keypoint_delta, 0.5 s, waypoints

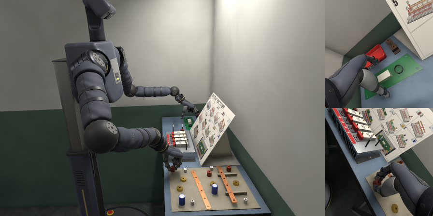R 22 588 866, 0 100 -1, 86 1 51, 14, tips 15 33 124, 24 62 126, 6 63 125, -10 40 63, -21 39 57. L 175 577 1468, 0 100 0, -100 0 -1, 94, tips 15 8 124, 24 -101 125, 6 -101 125, -10 -40 66, -22 -39 60. Base. Camera 1475, -1 32 95, 100 4 0

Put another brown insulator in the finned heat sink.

R460460617513500506487500493t501511497i499493498m499494498r500500495l500501496 L500500500504500500495500500t500500500i500500500m500499500r500500499l500500500 B500500500
